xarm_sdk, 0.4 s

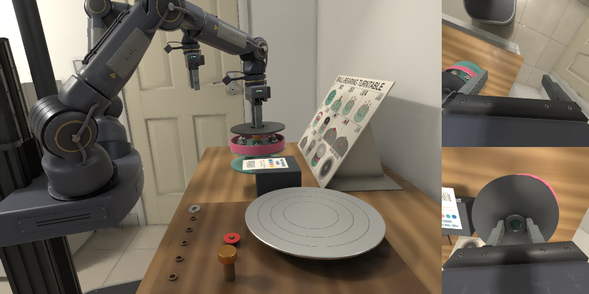R 560 0 146, 0 0 -100, 11 99 0, 44. L 402 264 266, 0 0 -100, 0 100 0, 110. Base. Camera 282 -843 329, 17 95 -28, 98 -20 -8
right.set_servo_cartesian([559.6, 0.4, 146.3, -179.9, 0.1, 173.9])
right.set_gripper_position(336)
left.set_servo_cartesian([401.9, 263.9, 266.5, 180.0, -0.1, 180.0])
left.set_gripper_position(850)
base.move(0.0, 0.0, 0.0)

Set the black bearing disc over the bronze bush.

right.set_servo_cartesian([562.1, 17.8, 138.9, -180.1, 0.2, 173.9])
right.set_gripper_position(261)
base.move(-0.1, -0.1, 0.0)
